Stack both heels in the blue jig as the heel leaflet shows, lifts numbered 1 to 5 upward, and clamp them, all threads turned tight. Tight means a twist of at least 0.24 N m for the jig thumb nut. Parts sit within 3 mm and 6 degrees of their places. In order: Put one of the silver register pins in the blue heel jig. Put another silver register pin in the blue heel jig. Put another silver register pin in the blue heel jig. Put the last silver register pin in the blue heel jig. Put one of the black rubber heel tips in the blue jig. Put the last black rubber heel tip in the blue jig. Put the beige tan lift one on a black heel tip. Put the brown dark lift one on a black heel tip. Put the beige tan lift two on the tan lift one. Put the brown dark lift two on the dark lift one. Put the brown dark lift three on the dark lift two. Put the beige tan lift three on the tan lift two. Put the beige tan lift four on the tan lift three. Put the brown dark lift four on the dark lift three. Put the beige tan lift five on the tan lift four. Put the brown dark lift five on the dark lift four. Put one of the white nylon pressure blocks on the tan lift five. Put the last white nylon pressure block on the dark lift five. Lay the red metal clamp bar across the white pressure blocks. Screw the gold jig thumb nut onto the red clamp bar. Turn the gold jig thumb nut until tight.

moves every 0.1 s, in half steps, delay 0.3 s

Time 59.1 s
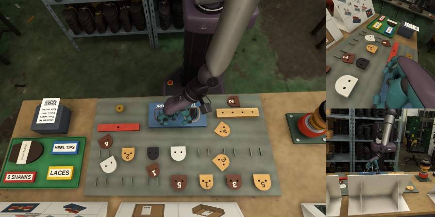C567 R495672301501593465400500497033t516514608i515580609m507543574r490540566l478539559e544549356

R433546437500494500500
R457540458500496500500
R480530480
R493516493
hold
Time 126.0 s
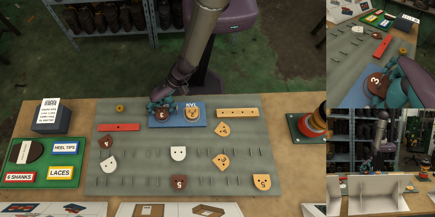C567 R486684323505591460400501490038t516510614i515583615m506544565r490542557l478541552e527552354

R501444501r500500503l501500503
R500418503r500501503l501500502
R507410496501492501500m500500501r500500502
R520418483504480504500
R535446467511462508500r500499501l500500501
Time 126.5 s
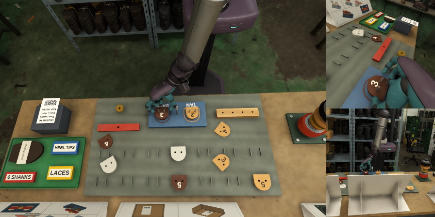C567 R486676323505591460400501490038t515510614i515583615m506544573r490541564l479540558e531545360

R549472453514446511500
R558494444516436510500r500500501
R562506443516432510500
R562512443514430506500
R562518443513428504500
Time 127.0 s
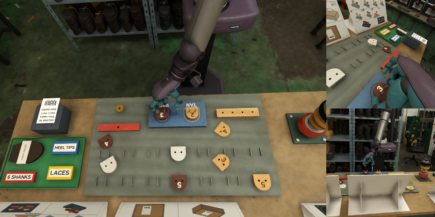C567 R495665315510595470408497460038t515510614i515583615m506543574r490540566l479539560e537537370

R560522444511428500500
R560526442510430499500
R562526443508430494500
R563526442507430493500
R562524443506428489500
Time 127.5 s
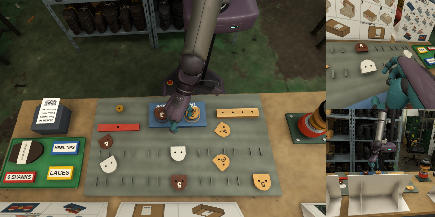C567 R509670302518598489443501418038t515510614i515583615m506543574r490540566l479539560e524540368

R563524442504430487500
R559522440503430483500
R560520439500432480500
R558520439500432477500
R558520439498432476500i500499500
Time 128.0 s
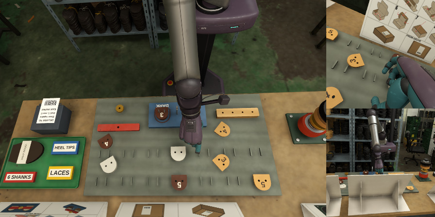C567 R525676290526596508496509401038t515510614i515583615m506543574r490540566l479539560e493556367

R559522440498434473500
R558522444497438472500
R546526459498452476500
R532530476497468483500
R518524490499484490500
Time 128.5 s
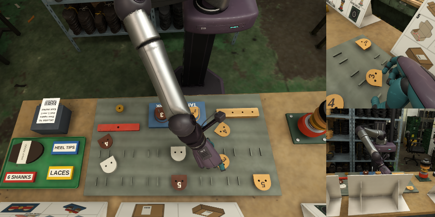C567 R538681276535591524548505412038t515510614i515583615m506543574r490540566l479539560e474598361

hold
hold
hold
hold
hold
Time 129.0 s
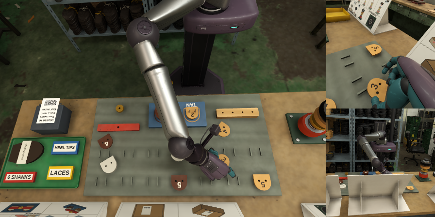C567 R542686273538588529561500420038t515510614i515583615m506543574r490540566l479539560e477611357

R501498501
hold
R503498500
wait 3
R497514503499502501500
R497530503500504503500
R497538503
R499534501
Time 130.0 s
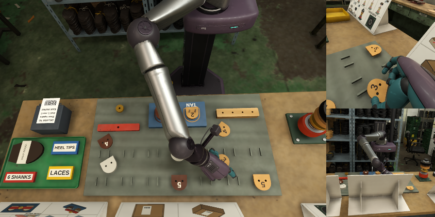C567 R543686273538588529560500420038t515510614i515583615m506543574r490540566l479539560e477611357

R500522503
hold
hold
hold
R501504504t500504495i501496493
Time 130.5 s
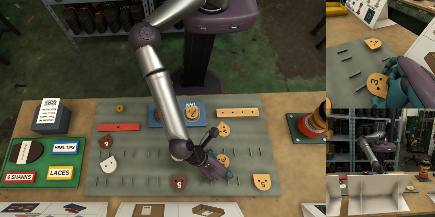C567 R542693273537588529559501419038t515510614i515583615m506543574r490540566l479539560e478614356

R503506506t501505493
R504508504t501505494i501496494
R503504503t500500501i499500500
R503502503t499503503i500495501m500500499r500500499l500500499
Rt499509502i501489499m500500497r500500497l501500497
Rt500515498i502485496
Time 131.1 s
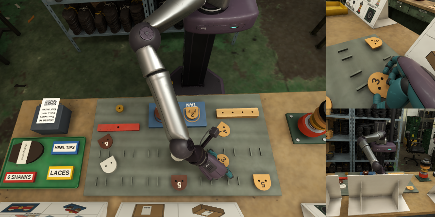C567 R543694273537588528559501419031t516515608i516579608m506543574r490540566l479539560e478615356

Rt501515497m500500497r500500497
R500492503t501515497m500500497r500500497l501500497
R500478506499504501500m500500497
R496464518500516508500m500500497r500500497
R489456534502532516500m500500497r500501497l500500498
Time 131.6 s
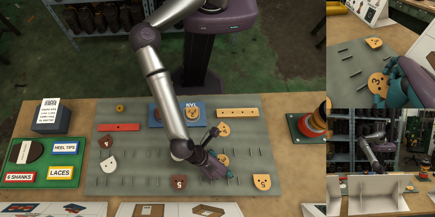C567 R543694274537588528559501419030t515515610i516577609m506543570r490540562l479539556e478614356

R481458551503548523500
R478466565504560524500i502489497m500500497r500501497l500501498
R476474572503566525500
R476478572503568525500
R475476571500570523500t501515496m500501498r500501499l500501499
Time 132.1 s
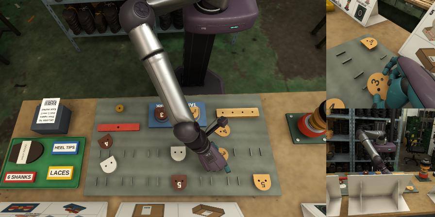C567 R540686281533592520535508407029t515515611i516575608m506544566r490541558l479540553e476589361

R472472568499572521500
R469468565496572518500t502516493i501488496e732390498
R471466564494574517500r499501499l500501499e718428510
R471470564494574514500e700456520
R472474565494572514500e688478528
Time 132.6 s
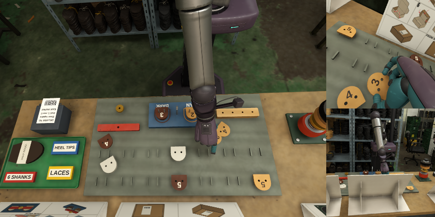C567 R534681297524597506480511403029t515516611i516576608m506545563r490542557l479541551e518549359

R474476567493572513500
R474476569492572509500
R475476568490572507500
R475478571489572503500
R476480569489572500500
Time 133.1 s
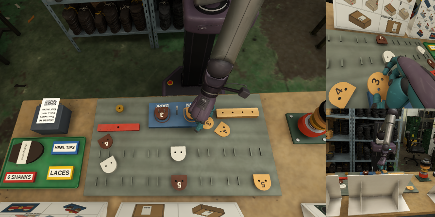C567 R527675311514598488429502429030t516516609i516576608m506545563r490543556l478542551e557543365

R476480569487572499500
R478480565484570496500e691616577
R482480558483564494500e672632579
R485484547486550494500
R487488533490534496500
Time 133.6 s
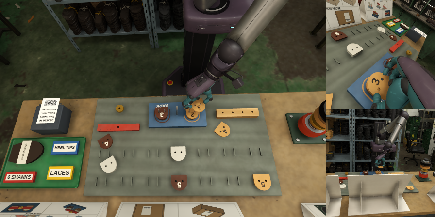C567 R520670326504596473402498479030t516516609i516576608m506545563r490543556l478542551e594555379

R490494518494520497500
hold
hold
hold
hold
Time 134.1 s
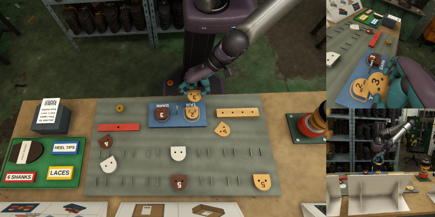C567 R518667332498594465400500505030t516516609i516576608m506545563r490543556l478542551e610570388

hold
hold
R497502503
hold
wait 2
R496508490504496499500
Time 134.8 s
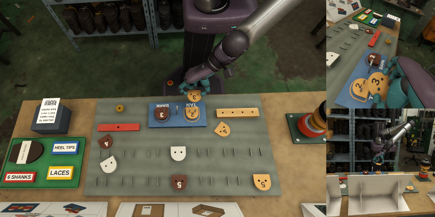C567 R518667332498594466400500505030t516516609i516576608m506545563r490543556l478542551e610570387

R493518476507492496500
R491532458513486493500
R490542448514482491500
R491544458513484493500
R494542475
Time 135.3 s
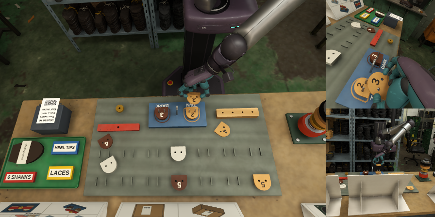C567 R517671329502595470400502501030t516516609i516576608m506545563r490543556l478542551e605568381

R499538490503498497500
R499536496500502500500
R497540497501506499500
R499544496501508499500
R499532496
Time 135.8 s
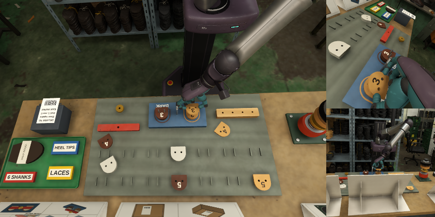C567 R517679323506597475400505495030t517516608i516577607m506545563r490543556l478542551e598569370

R499528496501504499500
hold
hold
R500518494
R500506494
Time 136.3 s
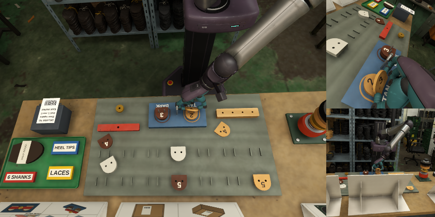C567 R517682324507596475400507499030t516517606i516578607m506545563r490543556l478542551e597570368

R499494496t501513498i502484496e534530520
R499482499e537524525
R499468499e531514528
R499456499e526502531
R497450500e521496532
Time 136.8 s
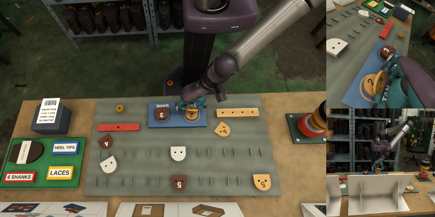C567 R517681323507597475400507499030t514516608i516578607m506545563r490543556l478542551e600572370

R499448499e519492532
R503456489501492504500t501515495i502487496e511490525
R507472476504480507500e504492513
R511496466507470510500e494494497
R512518459511464511500
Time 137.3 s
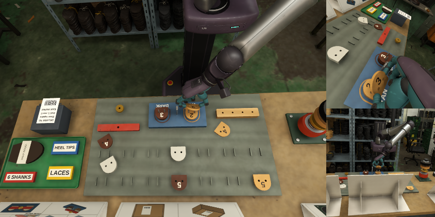C567 R517670322505597476400505498030t516516609i516576607m506545563r490543556l478542551e604571376

R514530455511460511500
R515534453511460511500
R515534453511460508500
R517534455511460508500
R514534455513458507500
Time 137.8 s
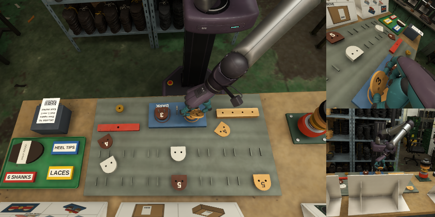C567 R520674313503599485404498471030t516516609i516576607m506545563r490543556l478542551e601570372

R517534455513458507500
R515534456511460506500
R515534459510464504500
R510536470507474501500
R504536484503486500500
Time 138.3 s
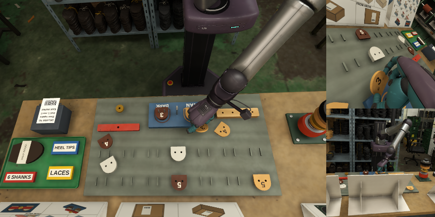C567 R524682303499600496418497442030t516516609i516576607m506545563r490543556l478542551e590567363

R500526497
R500512500500498500500
hold
hold
R497498503
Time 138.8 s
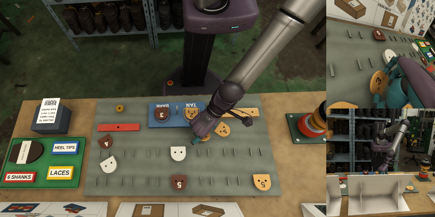C567 R525689298499600499426498433030t516516609i516576607m506545563r490543556l478542551e583568357

Rt500515494i502488497
hold
R497498503
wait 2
R499508501
R499516499
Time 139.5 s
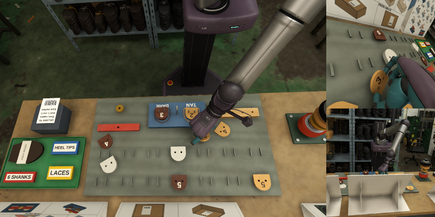C567 R525688299499600499426498433029t516517608i516578607m506545563r490543556l478542551e583568357

R499522499499500499500
R499518499
R499510499497500497500
R499506501497500497500
R499502501496500496500
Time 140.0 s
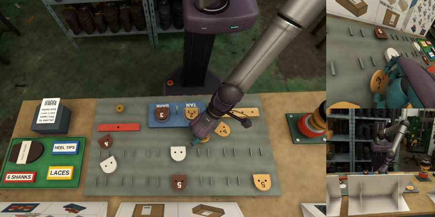C567 R525692298499600499426498433029t516517608i516578607m506545563r490543556l478542551e582569355

R499500501496500496500t501509497i501489497
R499500501496500496500t502507499i501492498
Rt501496504i499499504m500499512r500498510l501497509
Rt501496503i500500504
R499498501499500499500t500498503i499499504
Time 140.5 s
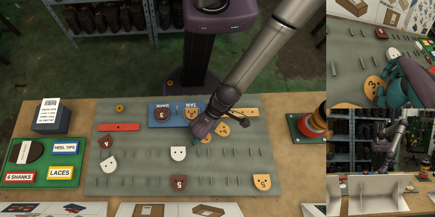C567 R525693298502600496426499433005t517532603i519561603m506545563r490543556l478542551e577567353

Rt500503501i500496501
Rt500504500i500495500
Rt500505500i501495500
Ri501495500
Rt500503500i501495500
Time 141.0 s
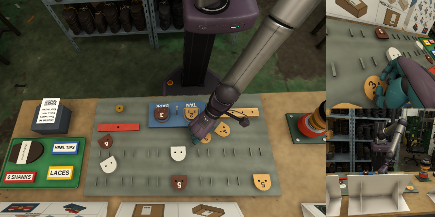C567 R525693298503600495426499433004t517532607i518558608m506543574r490541566l479539560e575566353

Rt500502500i500495500
R499498501t500496500i499506500
R499484501t499484501i497519500
R499468501499502499500t496476506i496529506
R501458504493510496500t497480506i497524506
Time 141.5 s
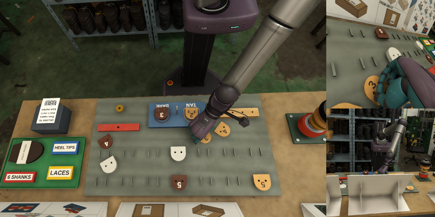C567 R526692298503600495426499433000t518536607i519553608m506543575r490541566l479539560e575566353

R506458508487522490500t497488505
R509468511484530487500t500495502
R509482511483532486500
R506500508486526489500
R503514506490518493500
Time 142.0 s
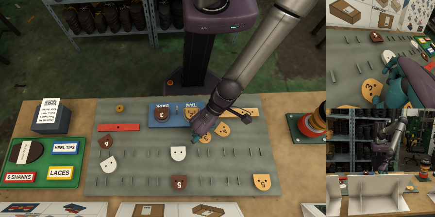C567 R527685298506599489419498441037t514511614i515583614m506544575r490541566l479539560e578562358

R500514506496508496500
R500508503
hold
hold
hold
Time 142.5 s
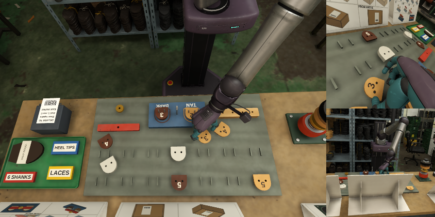C567 R528686299510598481412499452038t515511614i515583614m506544575r490541566l479539560e579562358

hold
hold
hold
R500500500
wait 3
R496514501
R494528503
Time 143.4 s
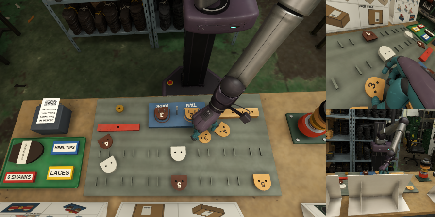C567 R528687299510598481412500452038t515511614i515583614m506544575r490541566l479539560e580563358

R497536503
R497534503
R500522503
hold
hold
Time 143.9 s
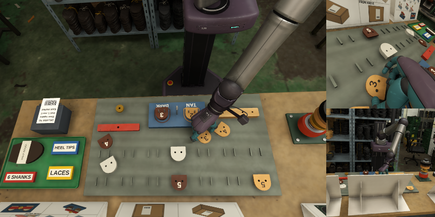C567 R528692299510598481412500452038t515511614i515583614m506544575r490541566l479539560e577566354

hold
R499506501t501504496i501495493
R500510500t501506493
R499512499t501506494i501495494
R499508499t500504497i500496499
R499504501t499502502m500500499l500500499
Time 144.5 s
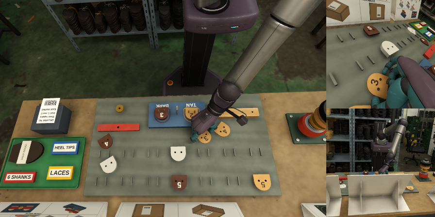C567 R528694299510598481412500452035t516512611i516580611m506544575r490541566l479539560e576567353

Rm500500497r500500498l500500498
Rr500500497
R499502501m500500497l500501498
R499494501
R499480504500502500500
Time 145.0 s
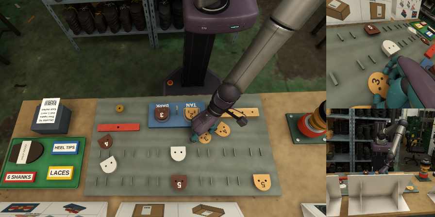C567 R528694298510598480412499452031t516515608i516578608m506544573r490541565l478539558e576567352

R496454513500506500500t500503500i501496498m500500499r500500499l501500499
R492430526500512500500
R486422548500522500500t501505498i501496498m500500499
R482426567500534500500t501506498i501495499m500500499r500500499l500500499
R479436575500540500500t500507498m500500498
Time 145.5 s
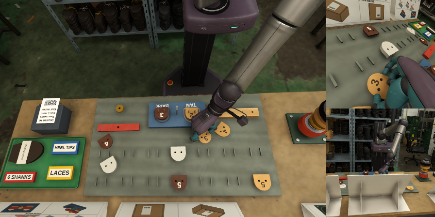C567 R528690299510598481411500454030t515515610i516577608m506544570r490541563l479540557e581564358

R479442578500542500500i500494499r500501498
R475452579500542500500t500508498i500493498m500500498l500501499
R472462582499544501500i501492498r500501498
R474468581499542501500t500509498i501491498l501501499
R476470575499540501500
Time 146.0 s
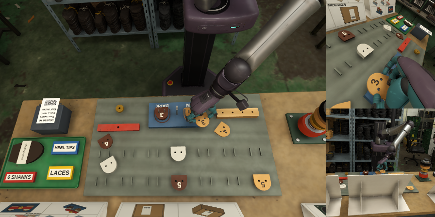C567 R524675314505598479402500479030t516515609i516577608m506544568r490541561l478540555e608576378

R482476561500532500500t500511497i501490497m500501498r500500499l501500499
R486484543500522500500
R492492523t501512497i502488497r500501498l500500498
hold
R496500504500502500500t501514497i502487496m500500499r500501498
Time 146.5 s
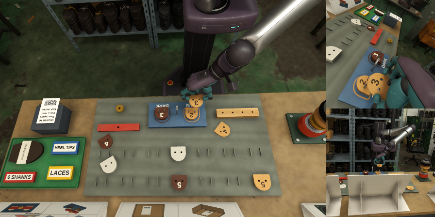C567 R519668330498597477400500509030t516515609i516577608m506544566r490542559l479541554e615583388

R497500503t500515496i502486495m500500498l500501499
hold
R497500500
R496506490497500494500
R490516476494500489500
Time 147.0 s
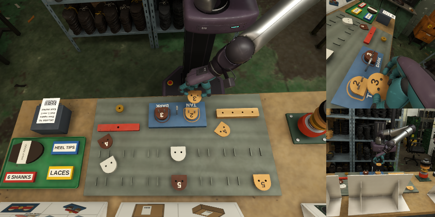C567 R519667332497597477401500512030t516515609i516577608m506545564r490543557l478541552e616583388

R484528459490502482500
R480538449487502479500e439460420
R483540458489502483500
R489536475491500489500
R496524490
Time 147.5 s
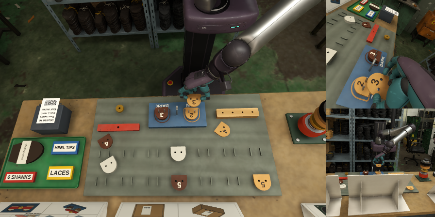C567 R517671327504596473401508513030t516515609i516577608m506545564r490543557l478542552e608578377

R500516497
R501508499500500500500
R501504501
R500502503500500503500
R500500503500500506500
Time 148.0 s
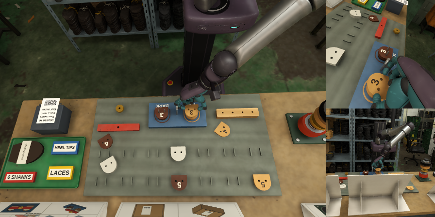C567 R516677321511594469402515512030t516515609i516577608m506545564r490543557l478542552e603576371

R499500501500500506500
R499500501500500506500
R497502503500500506500
R499502501500500506500
R499500501500500506500
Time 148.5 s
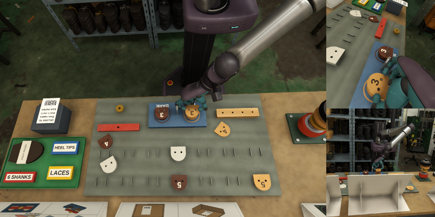C567 R516678321508595469402512512030t516515609i516577608m506545564r490543557l478542552e605579372

R499500501500500506500
R499500501500500506500
R500502503500500506500
R500502503500500506500
hold
